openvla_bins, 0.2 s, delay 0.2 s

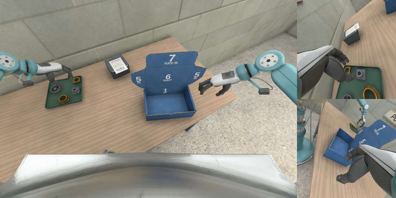R 294 -29 561, -2 50 87, -98 -16 7, 60, tips 15 10 124, 21 84 126, 4 85 125. L -436 -97 616, 2 48 88, -55 74 -39, 43, tips 15 -18 124, 21 -75 125, 4 -76 125. Base. Head 0 60. Camera 594, 0 -50 -87

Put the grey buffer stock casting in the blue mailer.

128 128 128 128 128 128 159 128 128 128 128 128 128 128 128 128 127 132 138 128 128 128 115 128 128 128 128 128 128 128 128 128 128 128 128 128 128
